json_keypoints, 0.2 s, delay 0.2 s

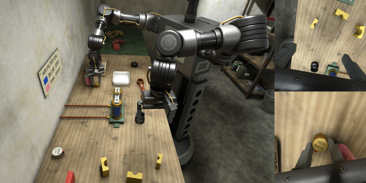R 561 -234 33, 0 0 -100, 100 -3 0, 37. L 548 397 241, 0 0 -100, 90 -43 0, 110. Base. Camera 872 748 707, -45 -67 -59, -86 51 7
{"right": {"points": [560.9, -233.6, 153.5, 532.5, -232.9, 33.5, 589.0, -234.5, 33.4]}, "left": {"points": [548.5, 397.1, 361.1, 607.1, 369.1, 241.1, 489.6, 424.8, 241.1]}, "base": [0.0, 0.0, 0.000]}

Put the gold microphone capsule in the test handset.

{"right": {"points": [550.1, -227.7, 162.8, 527.2, -227.2, 42.8, 572.7, -228.5, 42.8]}, "left": {"points": [544.8, 402.9, 357.8, 603.4, 375.0, 237.8, 485.9, 430.6, 237.9]}}
